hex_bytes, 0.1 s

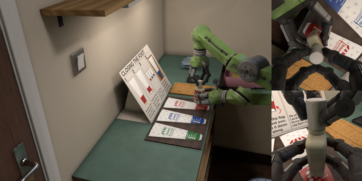R 289 723 1278, -61 34 72, 77 1 64, 22, tips 19 -17 146, 18 21 147, -18 20 146, -18 -18 146. L 285 649 1296, 0 100 0, -98 0 -19, 16, tips 19 15 145, 18 -17 146, -18 -5 145, -18 5 145. Base. Camera 1572, -3 46 89, 100 6 0

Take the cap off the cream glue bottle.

800800800800800800F1F8008008008008008008008008008008008008028247F67E27EF5C7FE9800800800800800800800800800800800800800800800
